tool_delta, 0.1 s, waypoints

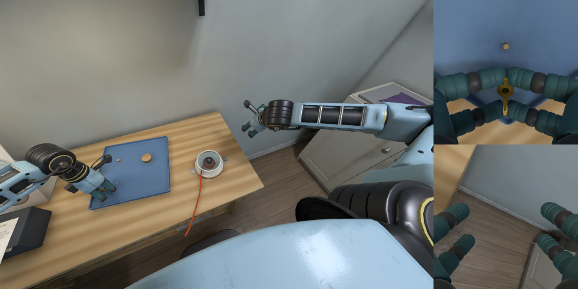R 157 441 449, -8 76 64, 64 -45 62, 66, tips 19 -41 126, 19 41 125, -19 41 125, -19 -41 126. L -407 530 186, 0 100 1, 83 0 -55, 0, tips 19 7 107, 19 -7 108, -19 -7 107, -19 7 107. Base. Camera 553, 0 80 60, 100 0 0

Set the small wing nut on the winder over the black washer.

R500500500500500500501t500500500i500501500m500500500r500500500 L499500490500500500500t500493495i500513489m500513489r500487489 B500500500
